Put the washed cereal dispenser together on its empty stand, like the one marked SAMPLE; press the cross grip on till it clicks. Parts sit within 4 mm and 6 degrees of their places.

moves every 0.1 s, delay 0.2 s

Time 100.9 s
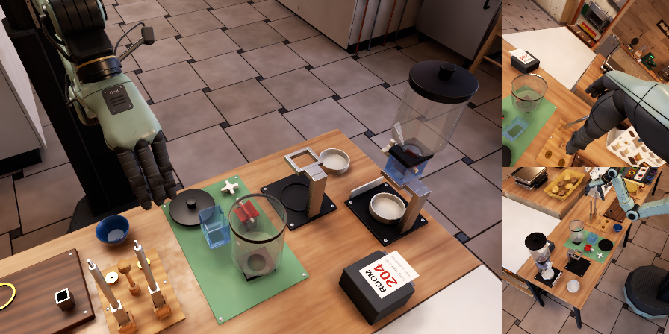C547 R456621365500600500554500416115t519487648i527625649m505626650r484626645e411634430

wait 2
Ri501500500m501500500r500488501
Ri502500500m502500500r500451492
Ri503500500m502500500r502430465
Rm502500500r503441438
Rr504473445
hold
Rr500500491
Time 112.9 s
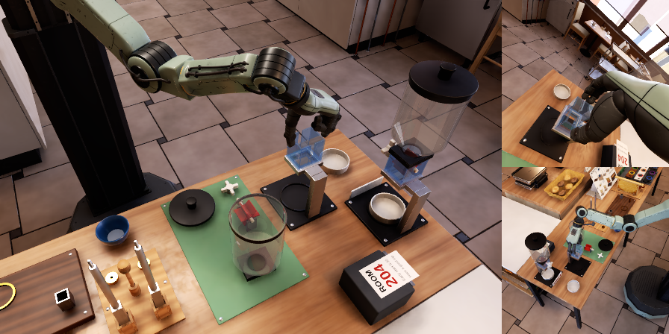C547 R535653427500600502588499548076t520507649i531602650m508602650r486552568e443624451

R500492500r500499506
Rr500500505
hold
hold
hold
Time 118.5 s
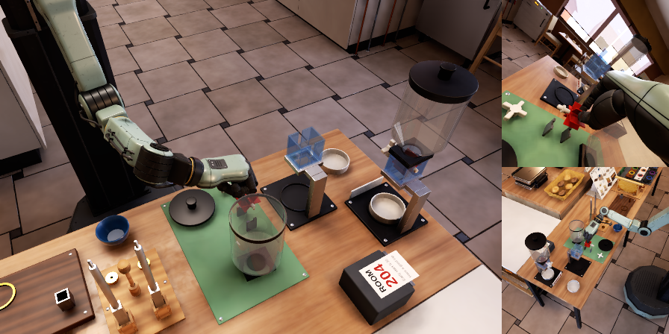C547 R497681406537593502587465534000t519546648i522562650m508553580r486549572e402657457

R519454510499500503500m500501498r500501497
R521456511498500503500
R523457512498499504500
R526460514498499504500
R530463516498500504500
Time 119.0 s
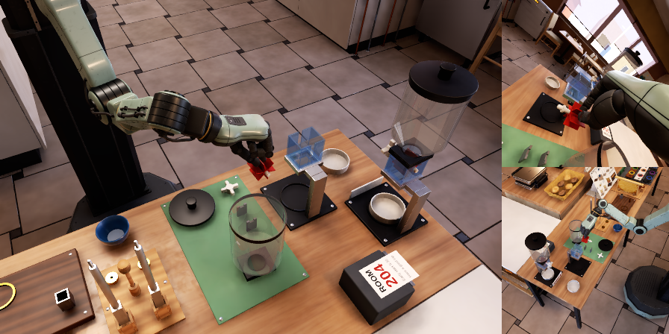C547 R507656412531595499589471535000t519546648i522562650m508554576r486551568e415649452

R534469518498500504500
R536476520497500504500
R535489520497500504500
R532500519498500504500
R522506513498500503500
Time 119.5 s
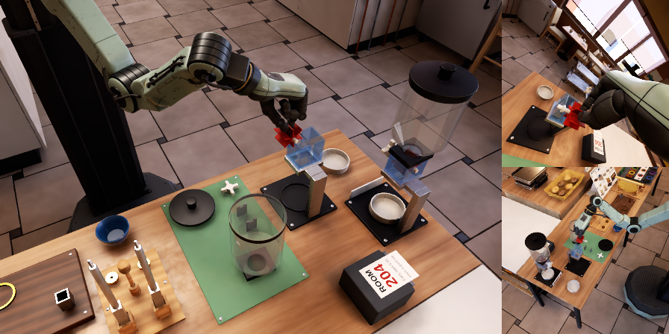C547 R525639421522597495591481537000t519546648i522562650m508554576r486551568e432637452

R512508507
R504506503
hold
hold
hold
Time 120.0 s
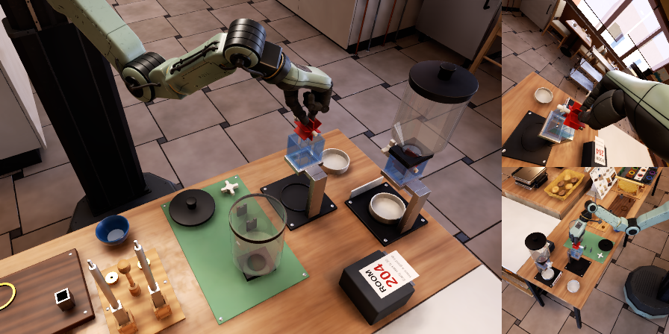C547 R534642426519598493592485537000t519546648i522562650m508554576r486551568e436635455

R501501500500502500500
R502504500500504500500
R502509501
R501514501500502500500
R500516500
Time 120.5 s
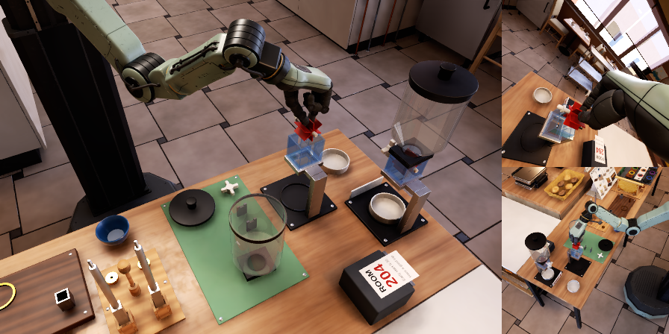C547 R534644426518598492593485534000t519546648i522562650m508554576r486551568e436636456

R500516499
R500517499
R499517500
R499519500
R500520500
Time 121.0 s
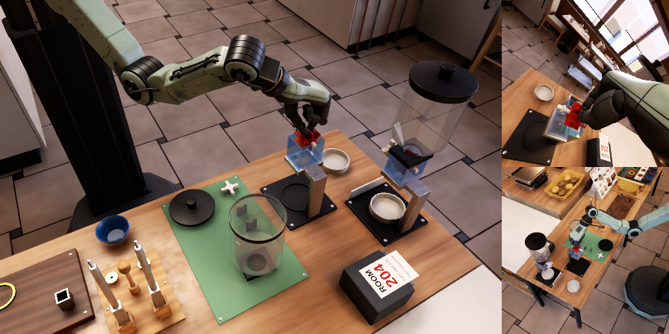C547 R534653426518598492593485533000t519546648i522562650m508554576r486551568e433640458

R500514500
R500507500
hold
Rt503514495i502486495r500501500
hold
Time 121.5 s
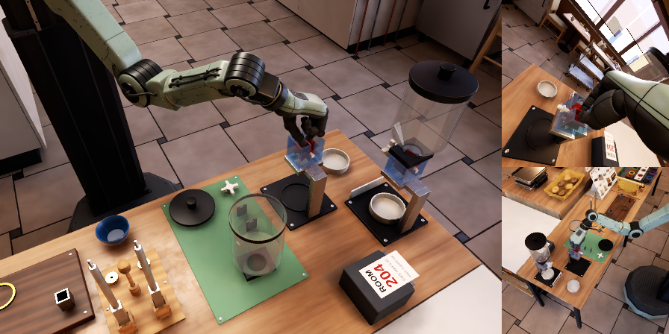C547 R534660426518598492593485533000t519546648i522562650m508554576r486551568e431642459

hold
Rt501507498i501493497
Rt500499500i500500499r500499500
R500498500i500501500
R500496500t500499500
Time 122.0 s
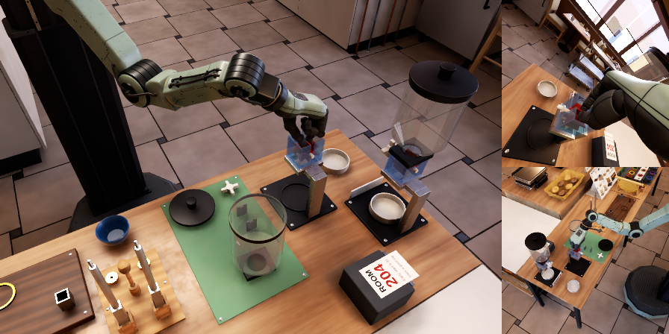C547 R534660426518598492593485533000t519546648i522563650m508554576r486551568e431642459

R500495500t500499500i500501500
R500493500
R500487500t500496500i499504500
R500483500i499505500m500500502r500500502
R499485500i499506500m500501505r500499506
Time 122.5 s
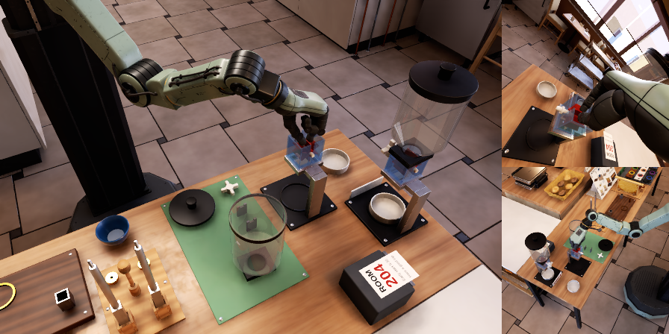C547 R534657426518598492593485533000t519544648i522565650m508554576r486551568e432641459

R499489500t501499500m500500506r500497507
R500494500501500501500m500497506r500498508
Rm500498506r500499506
R500500500500500500500m500500506
hold
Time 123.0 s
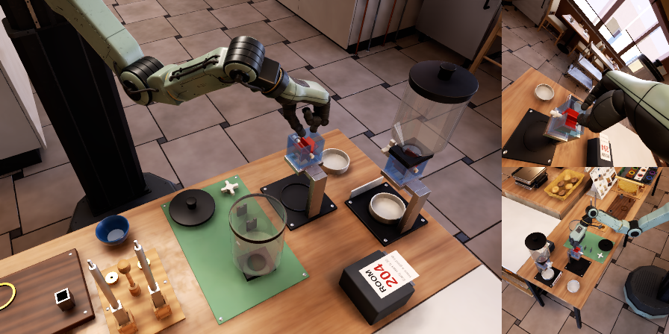C547 R534651426518598493593486533002t520541648i521572650m508552585r486548577e434639458

Rm500500503r500500501
hold
Rm500500501
hold
hold
R495496501501501500500t500498500i500502500
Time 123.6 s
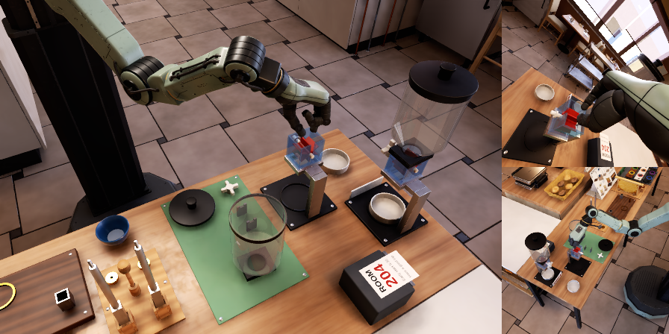C547 R534651426518598492593486533002t520541648i521572650m508552590r486548579e434639458

R488492502502503500500t500495501i500505500
R476492504503505499500t500492501i499509500
R466497507504507500500t500491500i499509500
R459507508505508500500
R457518507505510501500i499503500
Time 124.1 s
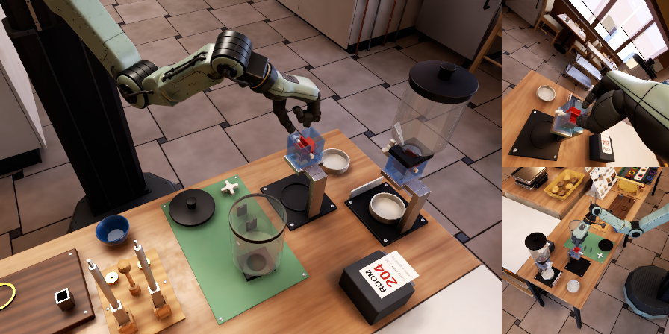C547 R524649428518598495595484525014t520533649i521580650m508553590r486548579e428645459

R459528506505511502500
R463534506505511503500
R467538504504512504500
R470541503503513505500
R473543503502513506500
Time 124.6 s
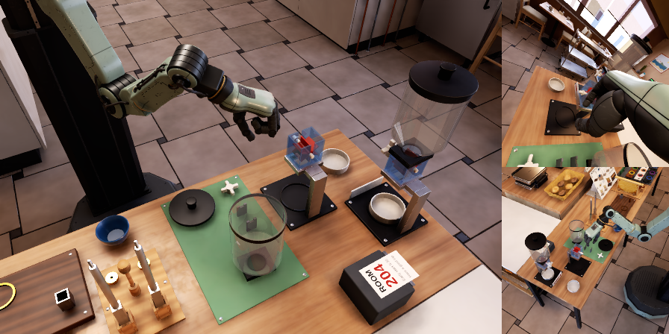C547 R501666432514599500599486500018t519530648i520582650m508553590r486548579e409660469

R475545502501513506500
R478545502501513505500
R479546502500513505500
R483545501500511505500
R487541501500509504500
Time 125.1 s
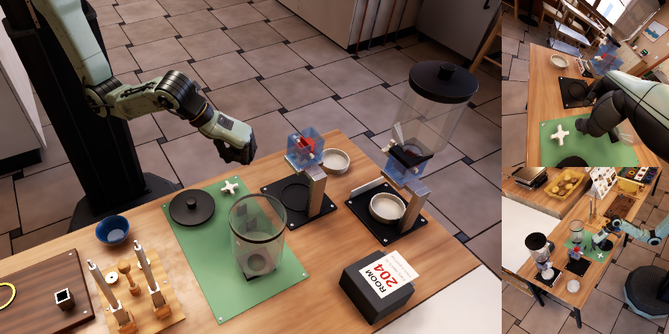C547 R489689433505600500597495477018t519530648i520582650m508553590r486548579e393668482

R491530501500507503500
R495519500500504502500
R498509500
R500503500
R501500500499500500500
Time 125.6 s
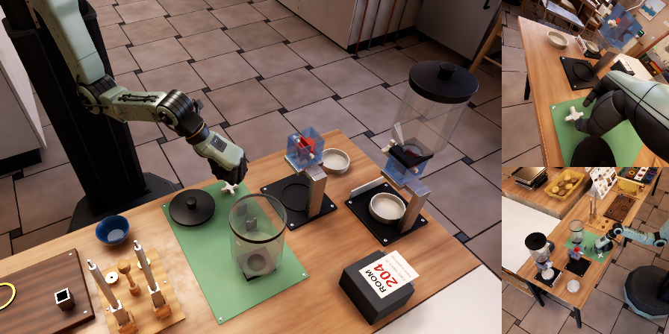C547 R484704433500600501594500467018t519530648i520582650m508553590r486548579e387670487

hold
hold
R500507500
R500514500
R500518501
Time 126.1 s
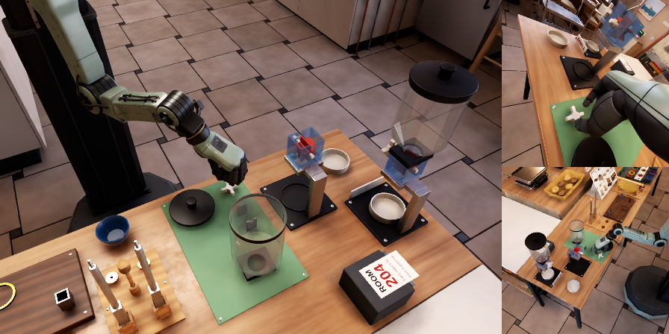C547 R484705433500600500594500467018t519530648i520582650m508553590r486548579e387670487

R500519501t500501500i500498500
R500514500t500505500i501495500
R500507500t500508500i501492500
R500503500t500509500i501495500
Rt500503500i500495500
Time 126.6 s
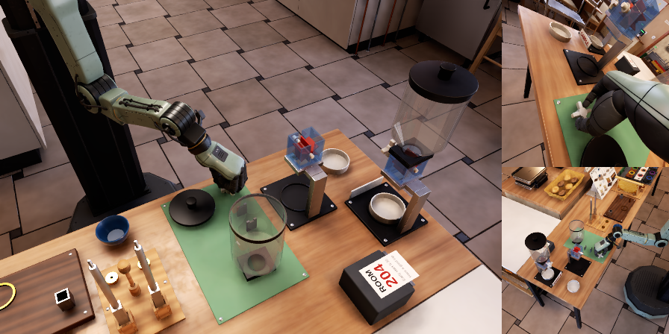C547 R485713433500600500594500467012t520534648i521578650m508553590r486548579e386671488

Rt501503499i501494498
Rt502517494i503479493m500500497r500501497
Rt504532487i506468486m500499496r500500496
Rt504536485i507466484
Rt504536484i507465483m500500496r500500497
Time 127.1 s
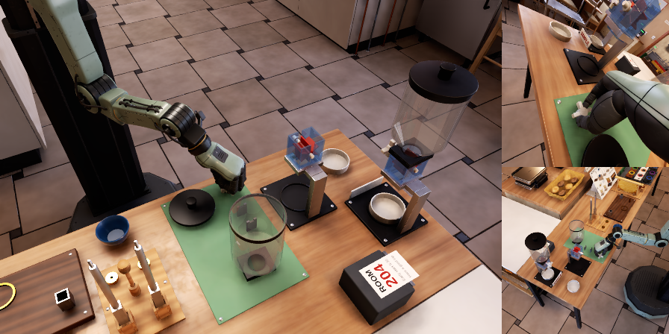C547 R485713433500600500594500467005t520538648i521573649m508553587r486549577e386671488

R500496500m500500496r500500497
R500491500t505534486i507465484m500500496r500500497
R500483501498500498500t504532487i506467485m500500496r500501497
R501475502496501496500t504530488i506469486m500500496r500501497
R503470505493503493500t504528490i505471488m500500496r500501497
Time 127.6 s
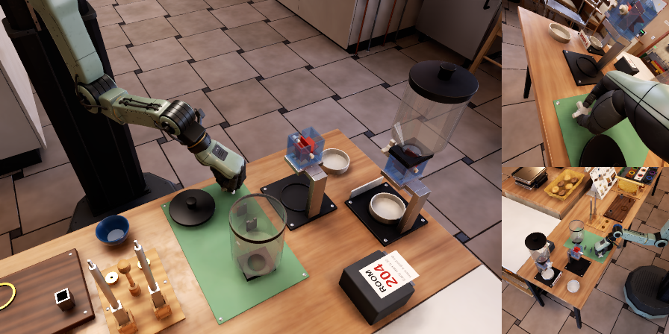C547 R485708433502600498594497466004t519539648i522573650m508552581r486549572e386671488

R505469507490504491500t503525491i504473489m500500497r500501497
R507473509488504489500t504524491i504475490m500501497
R509477511488504488500t503523492i503477491r500502498
R510481512488505488500t503522492m500501499
R511483512487505488500
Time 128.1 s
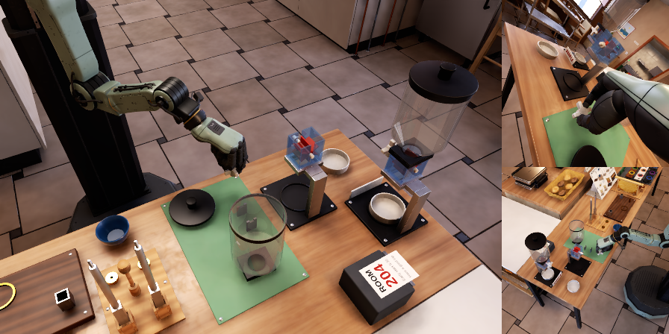C547 R489693437518596480589475463005t519539648i521573650m508553576r486550568e378672495

R512485512487504488500t503523492i504476491
R512487513487504488500t503524491i504475490
R512489512488504488500t504526491i505474490
R512490511489504489500t504525491
R511491510490504490500
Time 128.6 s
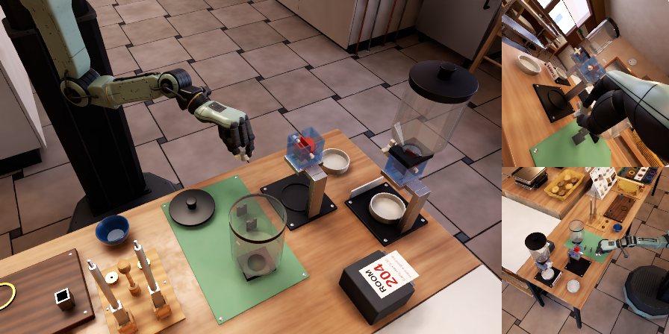C547 R496684442536582455577447465005t519539648i521573650m508554576r486552567e370672499

R511492510490503491500i502474489
R510493509490503491500
R510493508491503491500t504524492i501475490
R511493507491503491500
R511493507491504491500t504523492i504476491
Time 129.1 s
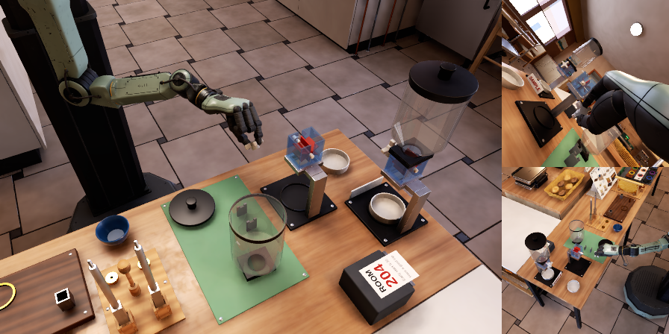C547 R503679447546563438563427472006t520538648i521573650m508554576r486552567e369672499

R511493507490504491500
R512493507489503490500i504477491
R514493507489503490500t503523492i504478491
R515493506489504489500
R516492504488505488500i504477491
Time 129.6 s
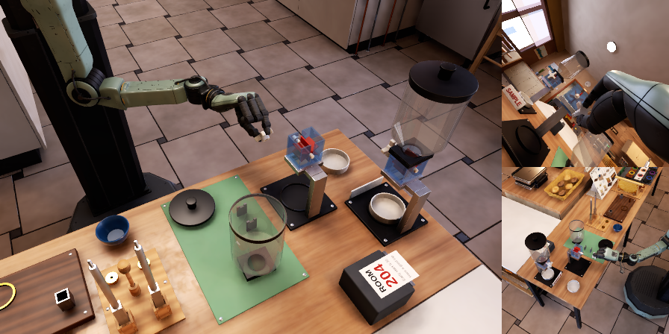C547 R509675450551543425548414483006t520538648i521573650m508554576r486552567e376672499

R518493502487505488500t503524491i504476490
R519494498487504488500t504525491
R518495493488504489500
R517496489490504490500t504526490i505474489
R514498489492503492500
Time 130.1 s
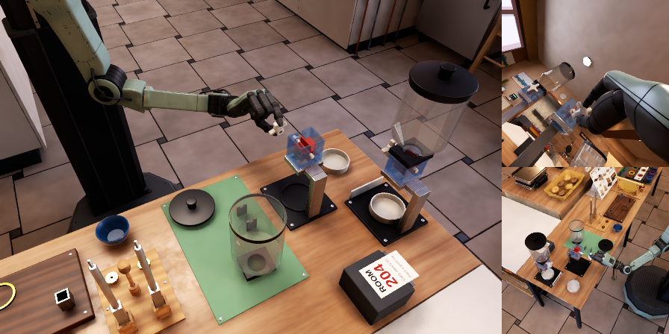C547 R520669449549509414525403504006t520538648i521573650m508554576r486552567e395669498

R510499490495502495500
R505500494498501498500
R501500498
R500500500500500500500
R500500500
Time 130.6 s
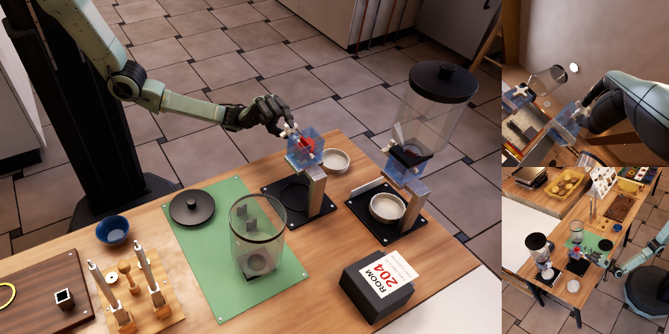C547 R523669446548500412518402510005t520539648i524573650m508554576r486552567e407666497

hold
R500500499500500499500
R500500499500500497500
R500500499501500495500
R500501498501500494500t505525491
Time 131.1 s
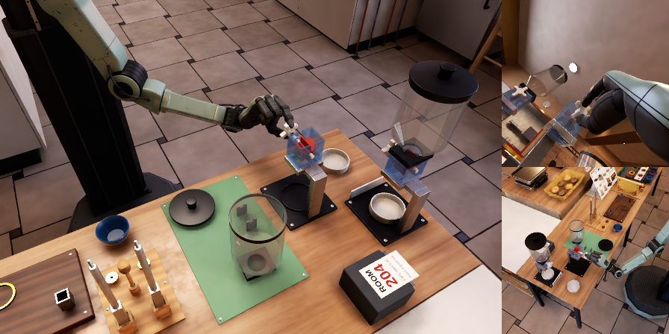C547 R523668445548499412516402510005t520539648i524573650m508554576r486552567e409665496

R501500497501501494500
R501500496502501494500
R502500495501500496500
R502500494500500498500
R503500494
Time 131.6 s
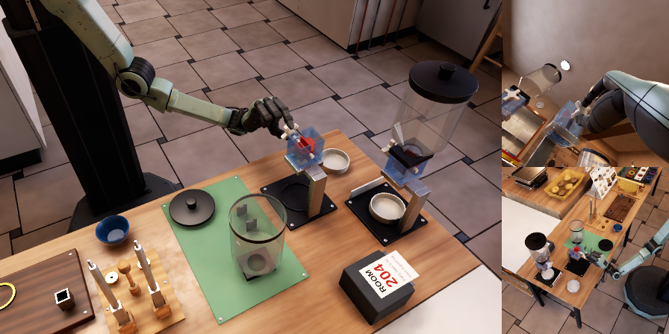C547 R524669444547496412505400508005t521539648i524573650m508554576r486552567e415662496

R503500495t505525491i501475489
R502500496
R502500496
hold
hold
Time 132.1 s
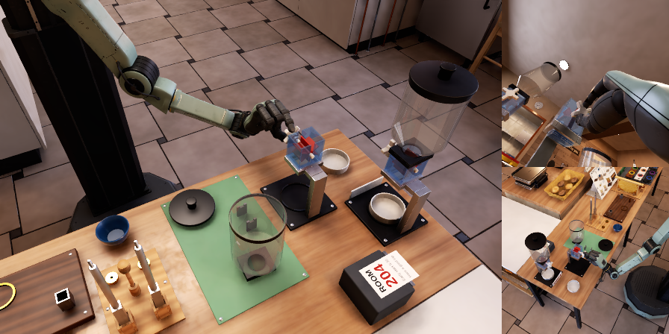C547 R525669441547495412505400508006t523538648i521573649m508554576r486552567e418661494

Rt503526490i505474489
hold
hold
R501500498
R502500496
